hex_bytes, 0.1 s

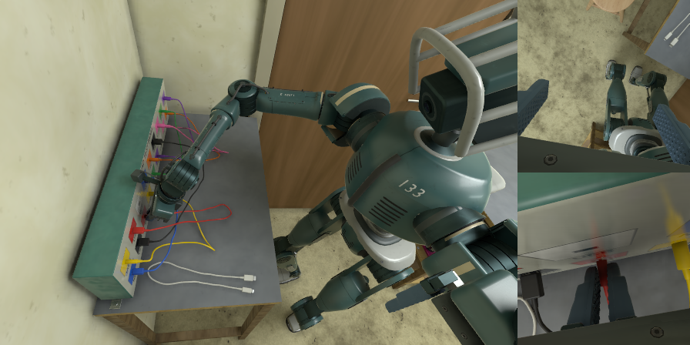R -207 675 366, -48 88 -5, -10 0 100, 10. L 230 295 12, 0 100 0, -35 0 94, 110. Base. Camera 740, 12 76 63, 99 -15 0

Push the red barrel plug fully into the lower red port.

82580180D800800800FFF8008008008008008000007FC8007FF
